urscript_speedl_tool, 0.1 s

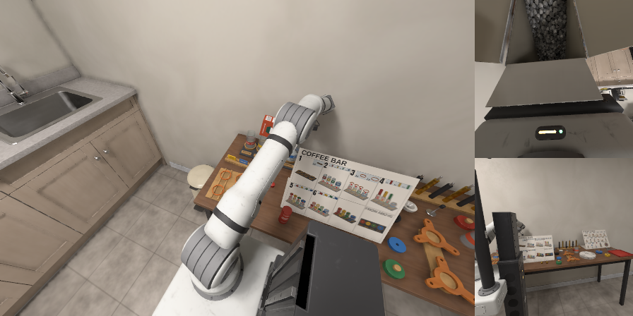R 225 534 729, -70 68 24, -33 0 -94, 51. Base. Head -66 47. Camera 757, 0 73 68, 100 0 0

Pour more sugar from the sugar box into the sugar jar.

speedl(in_tool([0.015, 0.006, -0.029, 0.02, -0.30, -0.02]), a=5)
rq_move(147)
set_base([0.000, 0.000, 0.00])
set_head([0.00, 0.00])
